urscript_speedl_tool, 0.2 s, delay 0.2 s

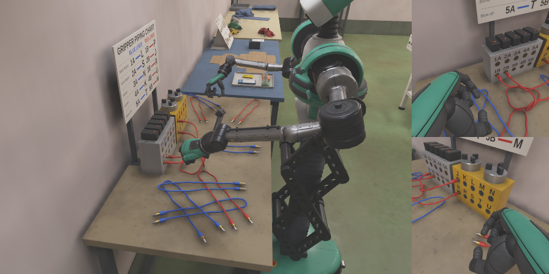R 50 689 1501, 11 87 -49, -97 -1 -23, 13, tips 17 27 107, 17 66 108, 6 43 74, -10 40 66, -22 39 60. L -38 638 899, 9 87 49, 98 1 -20, 13, tips 18 -27 106, 17 -67 108, 6 -43 74, -10 -40 66, -22 -39 59. Base. Camera 818, 0 53 85, 100 0 0

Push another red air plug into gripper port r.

speedl(in_tool([-0.087, 0.100, 0.096, 0.02, -0.01, 0.00]), a=5) # right
rq_move(221) # right
set_thumb([0.000, 0.000, 0.000]) # right
set_index([0.000, 0.000, 0.000]) # right
set_middle([0.000, 0.000, 0.000]) # right
set_ring([0.000, 0.000, 0.000]) # right
set_little([0.000, 0.000, 0.000]) # right
speedl(in_tool([0.000, 0.000, 0.000, 0.00, 0.00, 0.00]), a=5) # left
rq_move(219) # left
set_thumb([0.000, 0.000, 0.000]) # left
set_index([0.000, 0.000, 0.000]) # left
set_middle([0.000, 0.000, 0.000]) # left
set_ring([0.000, 0.000, 0.000]) # left
set_little([0.000, 0.000, 0.000]) # left
set_base([0.000, -0.002, 0.00])
